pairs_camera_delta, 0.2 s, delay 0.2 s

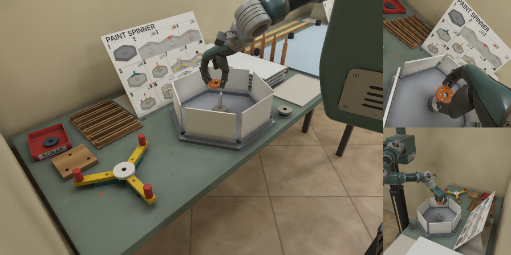R 72 -143 818, 4 81 59, -72 -38 57, 39, tips 15 19 124, 24 72 126, 6 73 125, -10 43 56, -22 41 51. Base. Camera 529, -5 -80 -60

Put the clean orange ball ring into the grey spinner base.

position x=+22 y=+7 z=+49 rotation rx=+0.1 ry=+2.2 rz=+1.6 grip=-15 thumb thumb_x=+0 thumb_y=+17 thumb_z=-3 index index_x=-1 index_y=-9 index_z=-2 middle middle_x=+0 middle_y=-8 middle_z=-2 ring ring_x=+0 ring_y=+0 ring_z=+0 little little_x=+0 little_y=+0 little_z=+0 | base forward=+0 left=+0 turn_left=+0.0
